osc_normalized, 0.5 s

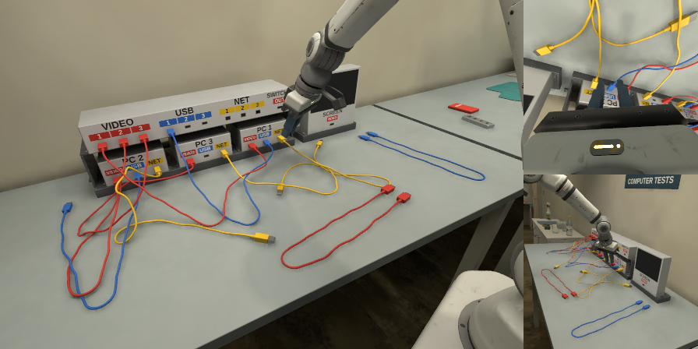R 638 -146 101, 40 9 -91, -22 98 0, 23. Camera 141 381 412, 65 -55 -53, -67 -74 -5

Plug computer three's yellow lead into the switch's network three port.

[-0.076, 0.087, -0.010, -0.021, 0.034, 0.547, 0.59]
